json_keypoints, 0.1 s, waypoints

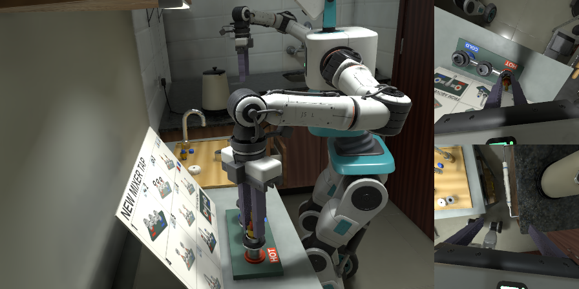R 400 -241 1070, 0 0 -100, 0 -100 0, 128. L 270 681 935, 0 -1 -100, -72 69 0, 24. Base. Camera 188 1274 1367, 22 -90 -37, -98 -20 -9
{"right": {"points": [400.1, -241.0, 1190.1, 400.1, -167.0, 1070.1, 400.0, -315.0, 1070.0]}, "left": {"points": [270.0, 681.5, 1055.2, 253.8, 695.8, 935.1, 285.5, 665.7, 935.2]}, "base": [0.0, 0.0, 0.000]}

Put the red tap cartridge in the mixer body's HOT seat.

{"right": {"points": [400.4, -240.4, 1189.7, 400.5, -166.4, 1069.7, 400.3, -314.4, 1069.7]}, "left": {"points": [270.2, 682.7, 1054.3, 251.1, 701.8, 934.2, 288.6, 662.0, 934.4]}, "base": [-0.3, 0.0, 0.000]}
